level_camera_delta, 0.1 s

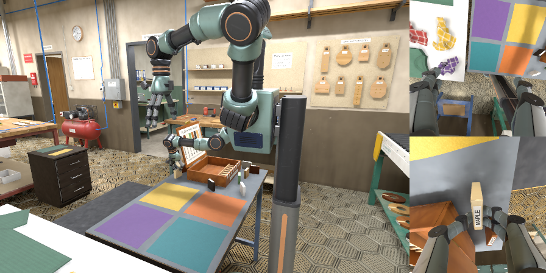R -181 591 1454, 18 94 29, -85 0 53, 11, tips 0 -14 145, 12 13 147, -12 13 147. L -145 131 787, 0 100 0, 37 0 93, 126, tips 0 75 145, 12 -74 147, -12 -74 147. Base. Camera 1458, 0 24 97, 100 0 0

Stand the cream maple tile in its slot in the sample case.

R489494481500500500489t500515493i500488495m500488495 L500500500 B500500500
